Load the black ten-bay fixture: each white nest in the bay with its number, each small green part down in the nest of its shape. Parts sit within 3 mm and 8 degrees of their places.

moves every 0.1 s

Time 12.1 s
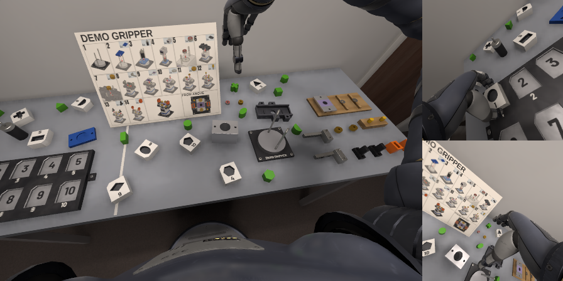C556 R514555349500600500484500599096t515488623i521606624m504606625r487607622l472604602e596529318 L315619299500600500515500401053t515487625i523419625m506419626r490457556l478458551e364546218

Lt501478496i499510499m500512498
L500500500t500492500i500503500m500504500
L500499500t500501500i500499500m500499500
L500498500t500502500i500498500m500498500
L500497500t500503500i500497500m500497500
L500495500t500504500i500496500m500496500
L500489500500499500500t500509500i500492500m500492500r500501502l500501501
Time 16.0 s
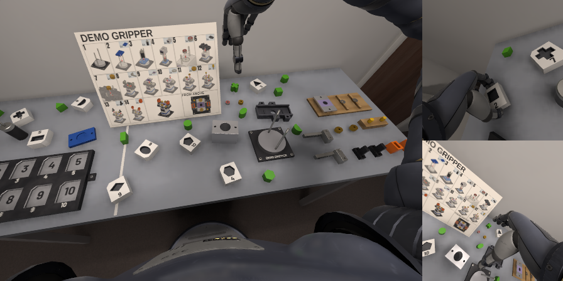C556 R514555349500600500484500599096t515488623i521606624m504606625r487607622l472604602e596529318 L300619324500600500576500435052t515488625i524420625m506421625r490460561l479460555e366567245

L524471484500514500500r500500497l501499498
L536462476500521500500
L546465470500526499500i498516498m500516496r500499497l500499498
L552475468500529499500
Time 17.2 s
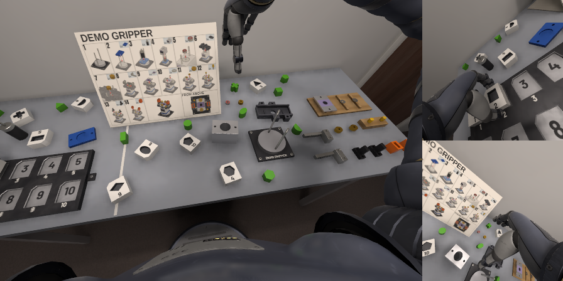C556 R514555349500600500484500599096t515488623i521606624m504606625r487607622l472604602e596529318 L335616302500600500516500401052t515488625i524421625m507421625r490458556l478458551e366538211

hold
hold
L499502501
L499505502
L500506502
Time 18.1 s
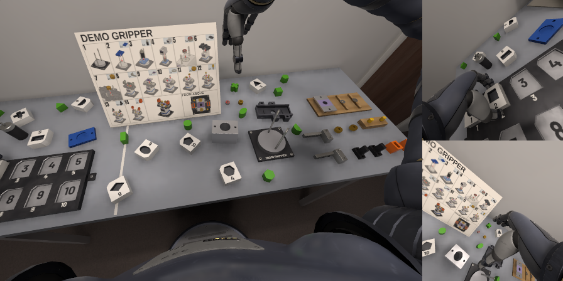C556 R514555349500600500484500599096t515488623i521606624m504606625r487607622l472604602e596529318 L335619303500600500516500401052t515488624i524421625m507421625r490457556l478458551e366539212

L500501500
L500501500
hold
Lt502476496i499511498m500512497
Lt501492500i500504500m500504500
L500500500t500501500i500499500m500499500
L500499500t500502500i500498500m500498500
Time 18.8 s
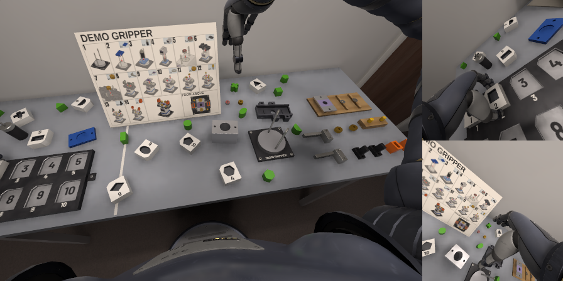C556 R514555349500600500484500599096t515488623i521606624m504606625r487607622l472604602e596529318 L335619303500600500516500401056t515490624i523420625m506420626r490457556l478458551e366539212

L500498500t500502500i500497500m500496500
L500497500t500503500i500496500m500496500
L500495500t500508500i500491500m500491500r500500503l500502504
L500489500t500506500r500501503l500501503
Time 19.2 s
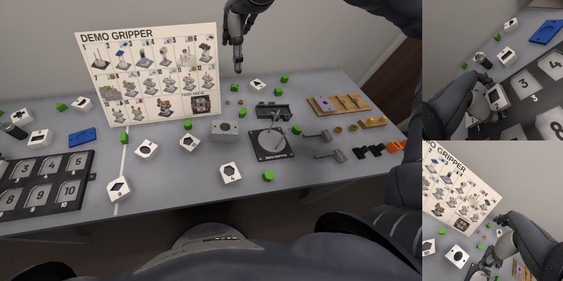C556 R514555349500600500484500599096t515488623i521606624m504606625r487607622l472604602e596529318 L335618303500600500516500401065t515494625i523415625m506415626r490457556l478459551e366539212

L501480503500501500500t500503500r500502507l501502506
L507468512500503500500r500501503l501500503
L513461524500505500500r500500502l500500503
L521469540500508500500r500500502l500500502
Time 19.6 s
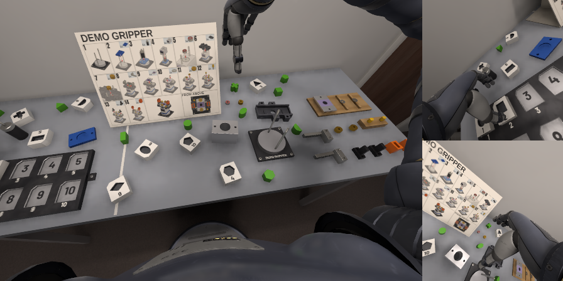C556 R514555349500600500484500599096t515488623i521606624m504606625r487607622l472604602e596529319 L337606308500600500512500401073t515497625i523410625m506410625r490459562l478460556e366539212

L527483552500510500500
L530494559499511500500t500499500
L531498561500511500500r500500502l500500501
L532500562500512500500
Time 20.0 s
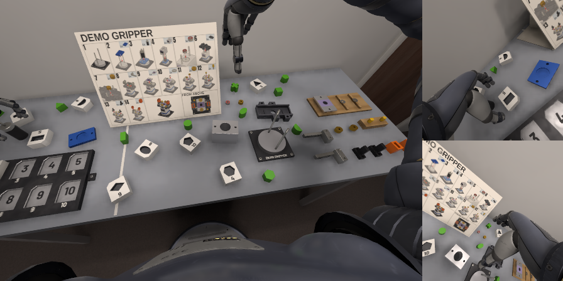C556 R514555349500600500484500599096t515488623i521606624m504606625r487607622l472604602e596529318 L351601335500600500495500400072t515497625i523410625m506410625r490459564l478460559e363557231

L532500561500512500500e511533565
L532502561501512500500r500501501l501501501e516522565
L532506561501511501500
L531518557500511501500
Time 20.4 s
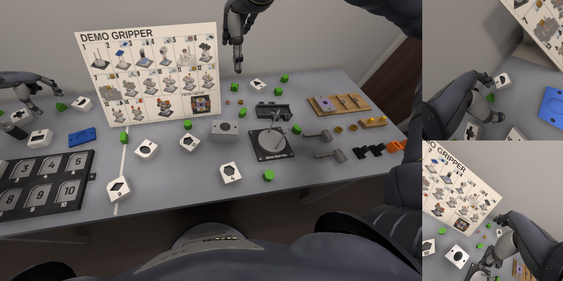C556 R514555349500600500484500599096t515488623i521606624m504606625r487607622l472604602e596529318 L365603361500600500477500403072t515497625i523410625m506410625r490460566l479461560e370568259

L527528551500510500500
L519528538501507500500
L512521523501504501500
L505511509501502501500
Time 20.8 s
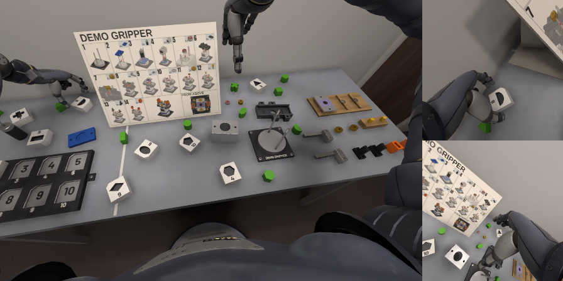C556 R514555349500600500484500599096t515488623i521606624m504606625r487607622l472604602e595529318 L372613376500600499468499405072t515497625i523410625m506410625r490460566l479461560e381572277

L501504502
hold
hold
L500508500t500496500i500504500m500504500
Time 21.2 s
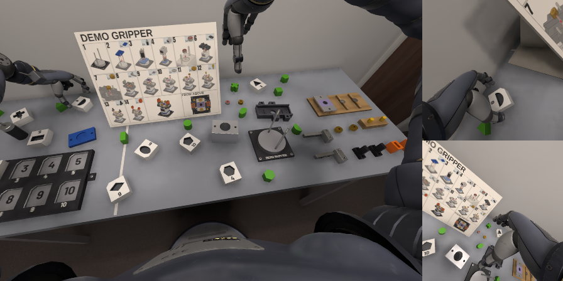C556 R514555349500600500484500599096t515488623i521606624m504606625r487607622l472604602e596529318 L372614376500600500468500405072t515497625i523410625m506410625r490460566l479461560e381572278

L500516500i500503500m500502500
L500518500t500486500i500508500m500507499r500499498l500499498
L499513500t500497500i500503500m500502500r499500500l500500499
L500507500t500502500i500499500r500500501l500500501
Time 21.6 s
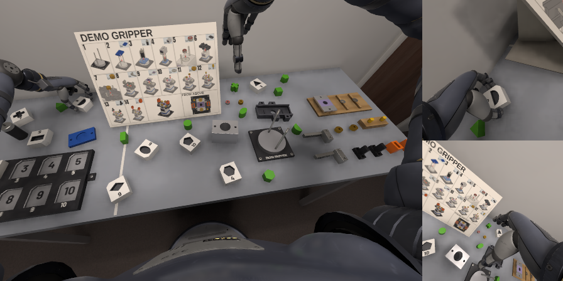C556 R514555349500600500484500599096t515488623i521606624m504606625r487607622l472604602e596529318 L372620376500600500468500405056t515487625i523416625m506415625r490460565l479461558e382575278

L500502500i500497500m500498500
L500500500m500499500l500500501
hold
Lt500496500i500505500m500504500
Lt500489500i500512500m500512500
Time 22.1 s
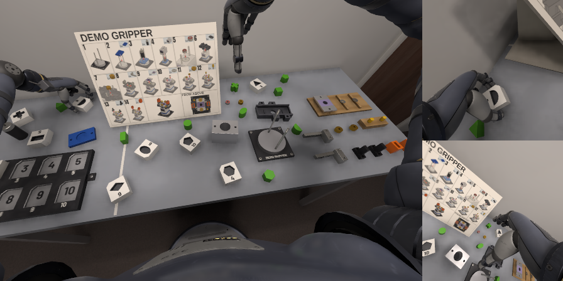C556 R514555349500600500484500599096t515488623i521606624m504606625r487607622l472604602e596529318 L372621376500600500468500405062t515492625i523415625m506415625r490460566l479461560e382575278

L500501499t500489500i500512500m500512500
Lt500490500i500505500m500505500
Lt500496499l500500499
Lt501484497i499507499m500507498r500500497l500500498
L500500500t502473494i499513498m499513496l501500497
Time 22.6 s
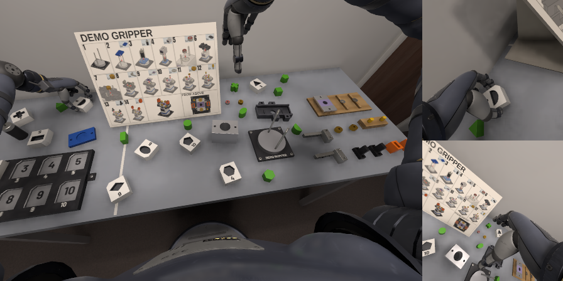C556 R514555349500600500484500599096t515488623i521606624m504606625r487607622l472604602e595529318 L372621376500600500468500405048t515485624i524422625m506422625r490460566l478461559e382575278

L500499500t502471493i499515497m499514495r500500497
L500496499500499500500t502470493i499517497m499516496r500500497l501499497
L498489493500495500500m500516496
L497482483500489500500r500500497l500500498
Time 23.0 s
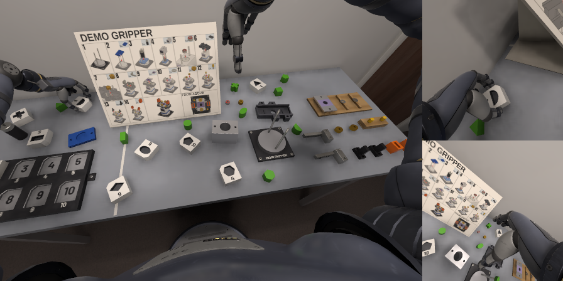C556 R514555349500600500484500599096t515488623i521606624m504606625r487607622l472604602e596529318 L372620375500600500469500405046t515484624i524423625m506423625r491460562l479460556e381575276

L495475469500481500500t503469492r500500497l500500498
L494472457500474500500e469486446
L493478448500468500500r499499497l500499498e471480440
L492489441500463499500
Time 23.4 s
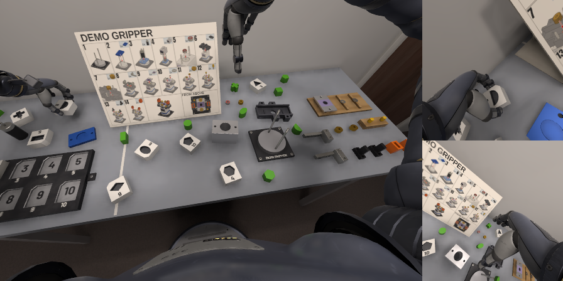C556 R514555349500600500484500599096t515488623i521606624m504606625r487607622l472604602e596529318 L370610361499600500500500400046t515485624i524424625m507423625r491460559l479460554e369570254

L491496437500460499500
L491498434500458499500r500499499l500499498
L490499433499458499500
L490500432499457500500t502471493i498515497m499515496r500499499
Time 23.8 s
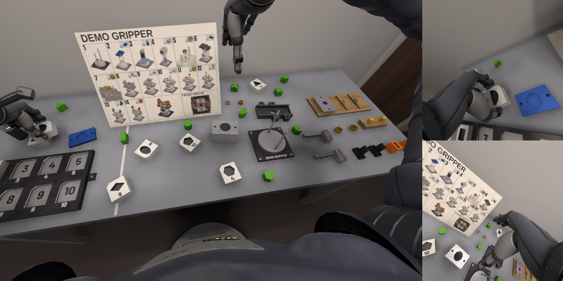C556 R514555349500600500484500599096t515488623i521606624m504606625r487607622l472604602e596529318 L365608330500600501562501422046t515484624i524424625m507423625r490459557l478459551e363558231

L490500432499457500500
L489500433499457499500
L489500434499458499500m500514496r500499499
L489500435498459500500
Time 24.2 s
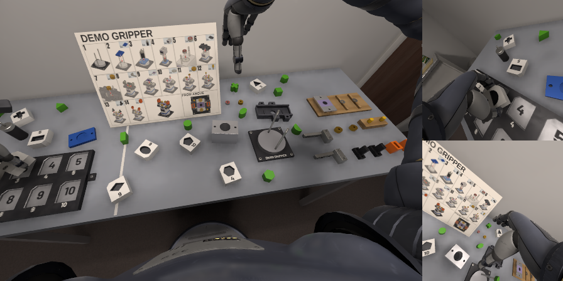C556 R514555349500600500484500599096t515488623i521606624m504606625r487607622l472604602e596529318 L361609301500600501596500473046t515484624i523423625m506423625r490458556l478458551e364544217

L491503443498464500500
L493511457499472500500e504490489
L495516474499482499500
L497518489499492499500
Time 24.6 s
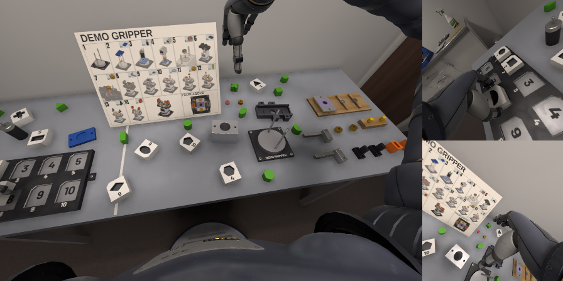C556 R514555349500600500484500599096t515488623i521606624m504606625r487607622l472604602e595529319 L358612283500600501599500514046t515484624i523423625m507423625r490457556l478458551e366537212

L499514497
L501507499
hold
hold
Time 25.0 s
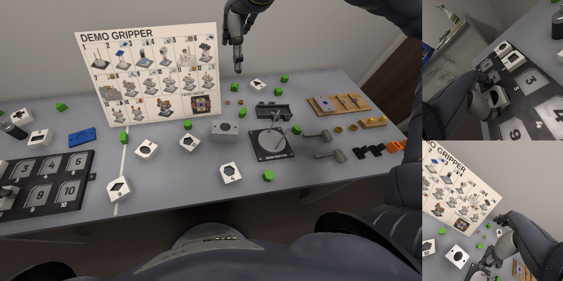C556 R514555349500600500484500599096t515488623i521606624m504606625r487607622l472604602e596529318 L358616282500600500599500516046t515484624i523423625m507423625r490457556l478458551e366538212

hold
L499502501500499500500
L499505501
L499506501
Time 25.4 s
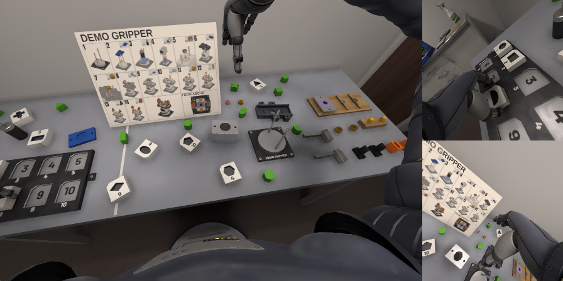C556 R514555349500600500484500599096t515488623i521606624m504606625r487607622l472604602e596529318 L358617282500600500599500516046t515484624i523423625m507423625r490457556l478458551e366539213

L500505500
L500505500
L500505500
L500503500
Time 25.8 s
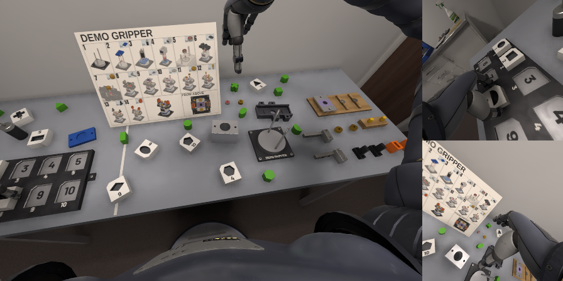C556 R514555349500600500484500599096t515488623i521606624m504606625r487607622l472604602e595529318 L358619282500600500599500516046t515485624i523424625m507423625r490457556l478458551e365540214

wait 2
Lt502478496i499511498m499511497
Lt501492499i500504499m500504499
L500499500t500501500i500499500m500499500
L500498500t500502500i500498500m500498500
L500497500t500503500i500497500m500497500
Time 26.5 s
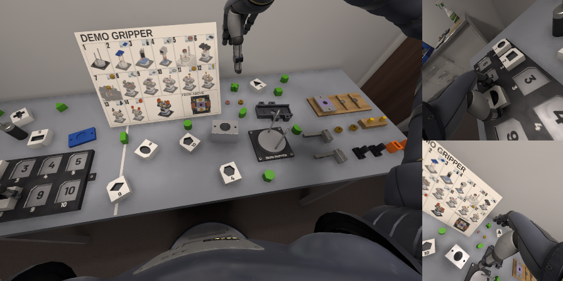C556 R514555349500600500484500599096t515488623i521606624m504606625r487607622l472604602e596529318 L358619282500600500599500516050t515487625i524422625m507422625r490457556l478458551e365540214

L500495500t500503500i500496500m500496500
L500489500t500510500i500489500m500489500r500500503l500501504
L499481502500501500500t500508500i500491500m500491500r500501504l500501503
L495467512500504500500r500502507l501502506
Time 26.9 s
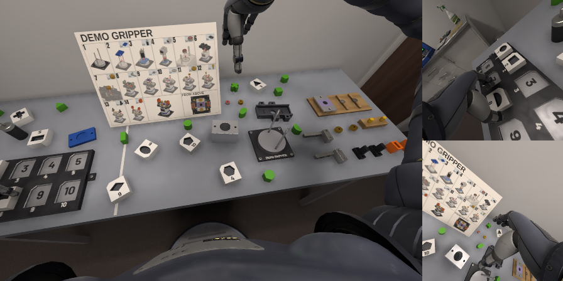C556 R514555349500600500484500599096t515488623i521606624m504606625r487607622l472604602e596529318 L357613283500600500599500515069t515496625i524411625m507411625r490458559l478459554e366538212

L490457524500507500500t500501500r500501504l500500503
L484457540500512500500r500500504l500500503
L480465553500517500500r500500502l500500502
L477479560500519500500r500500502
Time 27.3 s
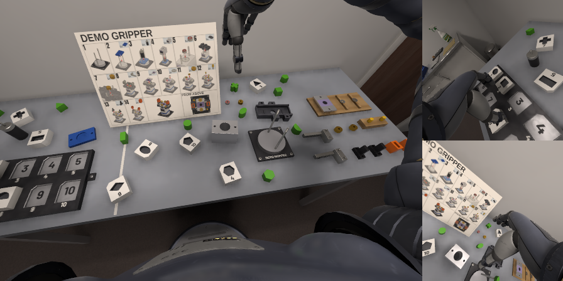C556 R514555349500600500484500599096t515488623i521606624m504606625r487607622l472604602e595529319 L350596301500600500600500495071t515496625i524411625m507411625r490459564l478460558e364544218

L476492563500520500500r500500502
L477499564500520501500l501500501
L478500564501520501500r500501501e504530549
L478501564501520501500r500501501
